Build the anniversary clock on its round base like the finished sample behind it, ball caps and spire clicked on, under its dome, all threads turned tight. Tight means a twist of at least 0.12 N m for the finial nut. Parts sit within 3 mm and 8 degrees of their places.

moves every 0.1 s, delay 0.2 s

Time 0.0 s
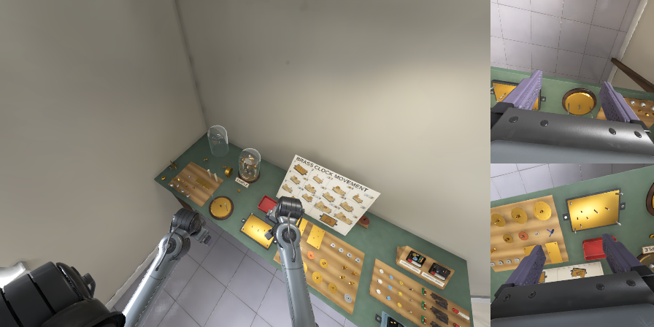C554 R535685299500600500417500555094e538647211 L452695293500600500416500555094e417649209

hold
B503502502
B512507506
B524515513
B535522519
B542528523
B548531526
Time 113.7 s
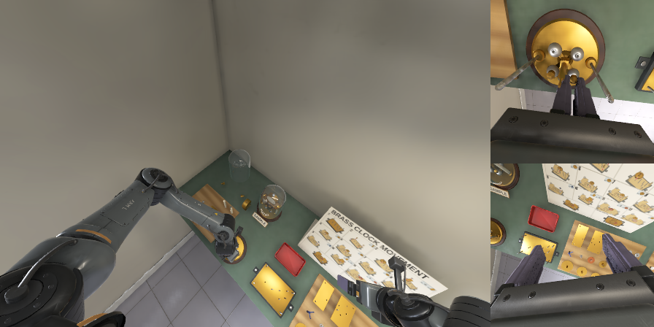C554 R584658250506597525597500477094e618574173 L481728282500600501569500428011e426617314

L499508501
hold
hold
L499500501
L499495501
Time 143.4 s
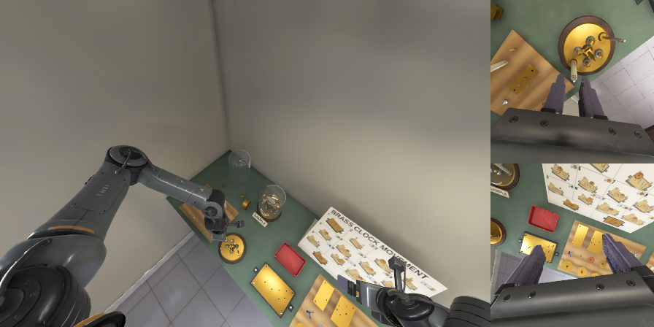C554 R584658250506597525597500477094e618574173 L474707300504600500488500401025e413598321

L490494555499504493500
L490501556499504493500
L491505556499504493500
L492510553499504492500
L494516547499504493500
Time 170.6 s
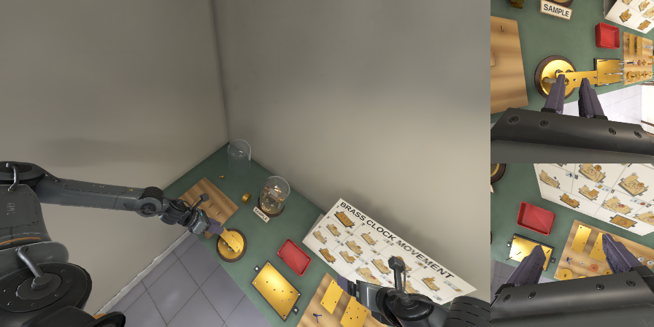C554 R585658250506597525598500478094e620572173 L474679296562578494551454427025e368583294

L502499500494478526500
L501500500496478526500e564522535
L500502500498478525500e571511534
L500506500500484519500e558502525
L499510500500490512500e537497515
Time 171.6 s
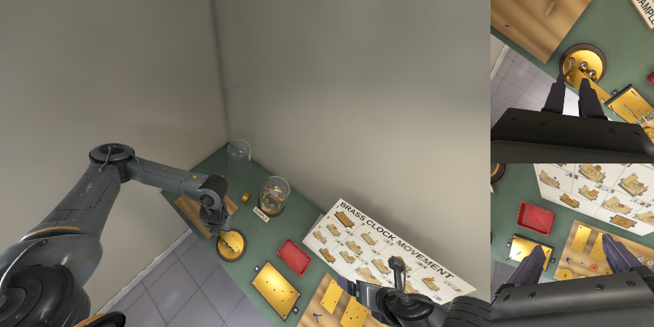C554 R585658250506597525598500478094e620572173 L475681296500600501598500478025e408594318

L499519498e504500501
L499519499e504499501
L500513500500500500475e503499501
L500507501
hold
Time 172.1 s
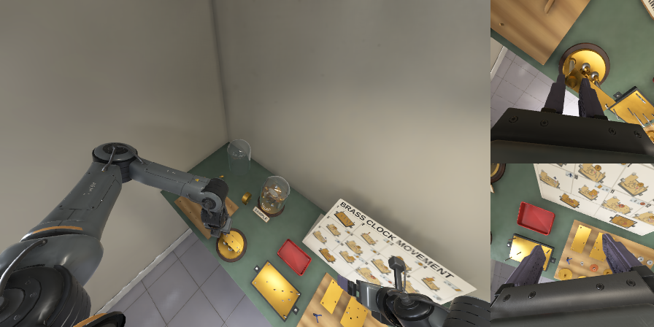C554 R585657250506597526598500478094e620572173 L475687296500600500598500478025e409594318

hold
hold
hold
L500500499500504500500
L500500499500523500500
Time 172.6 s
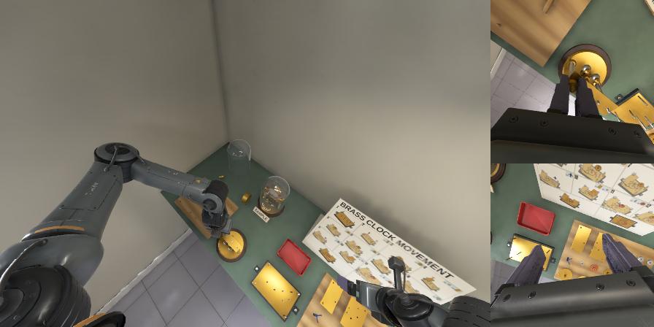C554 R585658250506597525598500478094e620572173 L474689296500600501598500478015e410595318

L500500499499543500500
L500500499499552500500
L500501499500554500500e503493503
L500501499500555500500
L500501499500555500500
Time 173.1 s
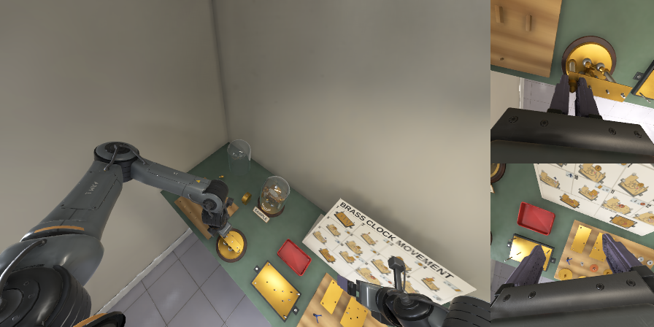C554 R585658250506597526598500478094e620572173 L474689296500600500572500431015e410594319

L500501499500554500500
L500501499500554500500
L500501499500555500500
L500501500500555501500e505492504
L500501500500554501500
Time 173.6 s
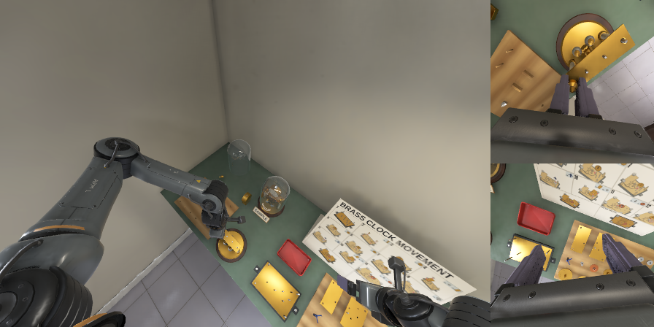C554 R585658250506597526598500478094e620572173 L474689296500600500478500402015e411591320

L500501500500554500500
L500501500500554500500
L500501500500551500510
L500501500500532500507
hold
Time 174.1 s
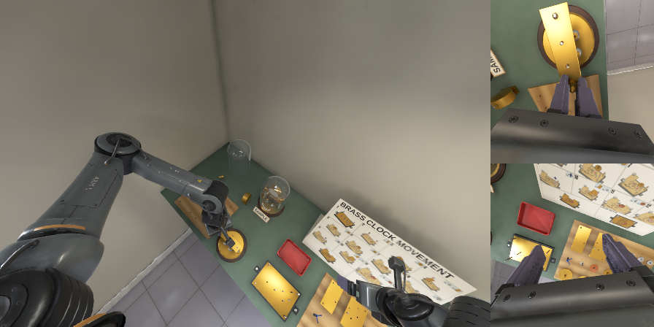C554 R585658250506597526598500478094e620572173 L474689296500600500405500469015e413587321

hold
L501500500500496500500
L501499500500477500500
L500499500500456500500e498503499
L499500500500447500500
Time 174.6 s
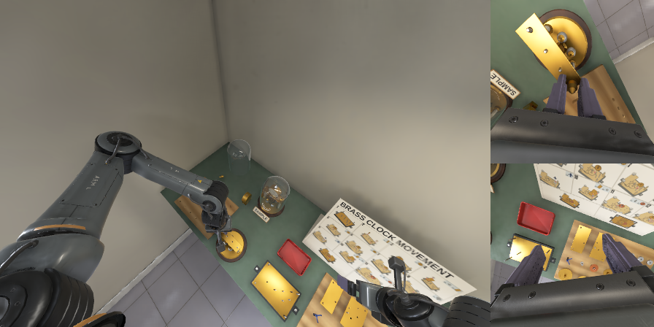C554 R585658250506597525598500478094e620572173 L475689296500600500400500494022e414587321

L500500500500445500500
L500499500500445500500
L500499501500445500500e497503499
L500499500500445500500
L500500500500445500500
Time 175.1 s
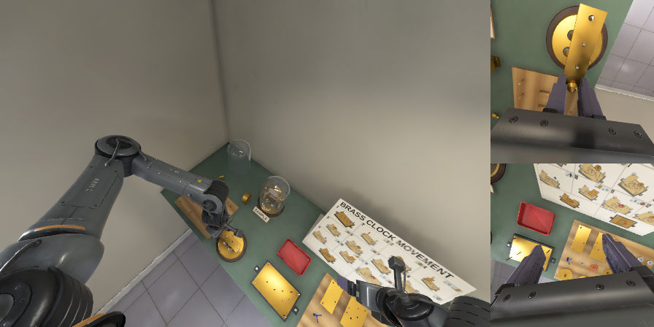C554 R585658250506597525598500478094e620572173 L475689296500600500437500422022e412590320

L500500500500445500500
L500500500500445500500
L500500500500446500500e498502499
L500500500500445500500
L501500500500445500500
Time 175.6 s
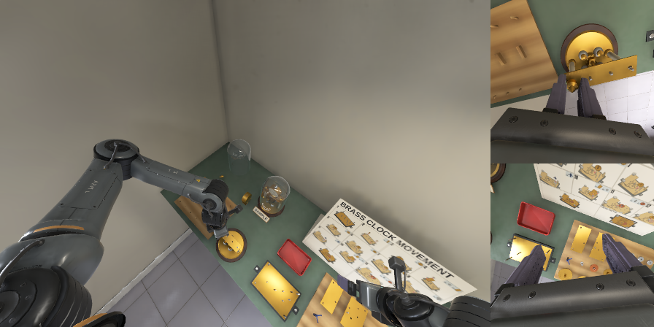C554 R585657250506597526598500478094e620572173 L475689296500600500545500411022e410593319

L500501499500445500500
L499500500500445500500
L500500501500446500500e499500500
L500500500500445500500e504493503
L501500500500445500500
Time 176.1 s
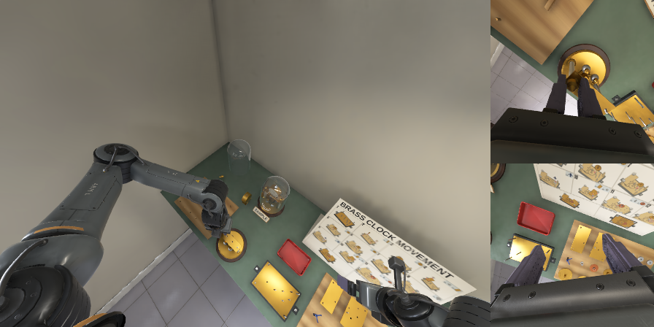C554 R585658250506597525598500478094e620572173 L474689296500600500600500493022e409595318

L500500500500445500500
L499500500500445501500
L500500500500445500500e502498501
L501500500500445500500e503493503
L500499500500445500500
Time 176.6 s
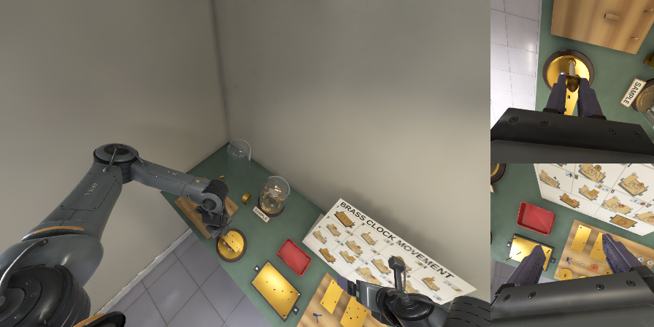C554 R585658250506597525598500478094e620572173 L474689296500600500556500583022e409595318

L500500500500446500500
L500501500500446500500e498504499
L500500500500445500500
L500499500500445500500
L500500500500449500500
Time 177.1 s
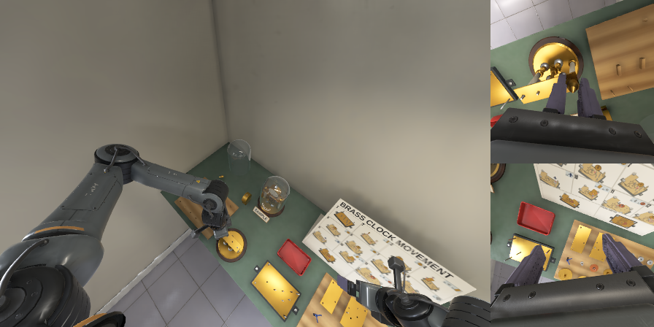C554 R585658250506597525598500478094e620573173 L474689296500600500458500591022e410595318

L500501500500468500500
L500500500500489500500
hold
hold
L500500500500500500478
